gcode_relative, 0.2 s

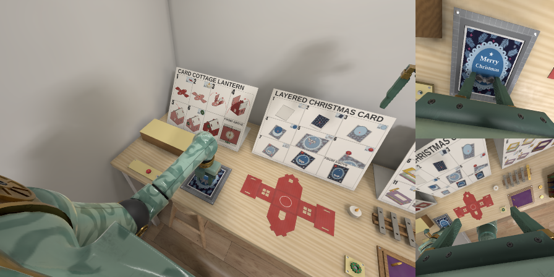R 604 -216 418, 0 0 -100, -17 -99 0, 110. L 442 236 22, -1 0 -100, 0 -100 0, 40. Base. Head 29 46. Camera 106 38 660, 61 33 -72, 48 -88 0

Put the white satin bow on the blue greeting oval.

T2 G91 G1 X0.3 Y-0.1 Z-0.3 A0.0 B0.0 C0.0 S49.9
